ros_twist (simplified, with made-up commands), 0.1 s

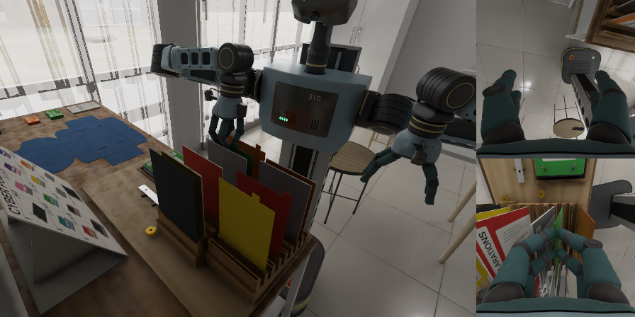R 362 -122 237, 14 -2 -99, -97 18 -14, 0, tips 19 -7 132, 19 8 131, -19 8 132, -19 -7 131. L 273 299 233, 0 0 -100, 0 -100 0, 112, tips 19 66 131, 19 -66 131, -19 -66 131, -19 66 131. Base. Camera 854 209 576, -72 -42 -55, -53 85 5

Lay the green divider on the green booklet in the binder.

right_twist: {linear: {x: -0.001, y: 0.000, z: 0.097}, angular: {x: 0.00, y: 0.15, z: 0.00}}
right_gripper: {position: 0.000}
right_thumb: {thumb_x: 0.000, thumb_y: 0.085, thumb_z: -0.068}
right_index: {index_x: 0.000, index_y: -0.113, index_z: -0.107}
right_middle: {middle_x: 0.000, middle_y: -0.122, middle_z: -0.118}
right_ring: {ring_x: 0.000, ring_y: 0.124, ring_z: -0.108}
left_twist: {linear: {x: 0.000, y: 0.000, z: 0.000}, angular: {x: 0.00, y: 0.00, z: 0.00}}
left_gripper: {position: 0.112}
left_thumb: {thumb_x: 0.000, thumb_y: 0.000, thumb_z: 0.000}
left_index: {index_x: 0.000, index_y: 0.000, index_z: 0.000}
left_middle: {middle_x: 0.000, middle_y: 0.000, middle_z: 0.000}
left_ring: {ring_x: 0.000, ring_y: 0.000, ring_z: 0.000}
cmd_vel: {linear: {x: 0.000, y: 0.000}, angular: {z: 0.00}}
